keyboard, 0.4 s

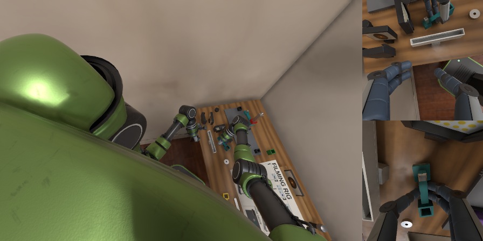R 306 943 274, 5 99 -9, 87 0 50, 10, tips 0 -11 145, 12 15 147, -12 16 147. L 120 850 311, 40 91 11, -7 15 -99, 46, tips 0 32 145, 12 -30 146, -12 -30 146. Base. Camera 962, 0 90 43, 100 0 0

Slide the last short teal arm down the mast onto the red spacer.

R> r16 q1 x10 index 0 0 -1 L> x1
